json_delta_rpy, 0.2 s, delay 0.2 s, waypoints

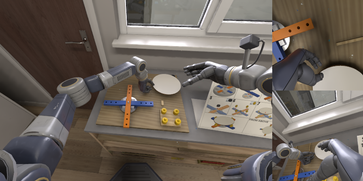R 440 -205 308, 21 77 -60, 92 -36 -14, 96, tips 15 -12 123, 21 106 124, 4 106 125, -13 107 122, -28 104 102. L 603 -101 69, 27 -77 -57, 18 -54 82, 18, tips 15 -30 124, 24 -64 125, 6 -63 125, -10 -40 66, -22 -39 60. Base. Head 0 50. Camera 111 -2 605, 65 0 -76, 0 -100 0

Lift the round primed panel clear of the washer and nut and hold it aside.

{"right": {"position": {"x": 0.3, "y": 1.5, "z": 0.5}, "rotation": {"roll": -0.6, "pitch": -0.4, "yaw": 0.4}}, "left": {"position": {"x": 1.4, "y": -0.8, "z": -3.8}, "rotation": {"roll": -0.1, "pitch": -0.2, "yaw": 0.1}, "thumb": {"thumb_x": 0.1, "thumb_y": 0.3, "thumb_z": 0.1}, "index": {"index_x": 0.0, "index_y": -0.1, "index_z": 0.0}, "middle": {"middle_x": 0.0, "middle_y": -0.2, "middle_z": 0.1}, "ring": {"ring_x": -0.7, "ring_y": -0.1, "ring_z": -0.4}, "little": {"little_x": 0.2, "little_y": 0.0, "little_z": 0.1}}, "base": {"forward": -0.1, "left": -0.6, "turn_left": 0.0}, "head": {"pan": 0.2, "tilt": 0.0}}
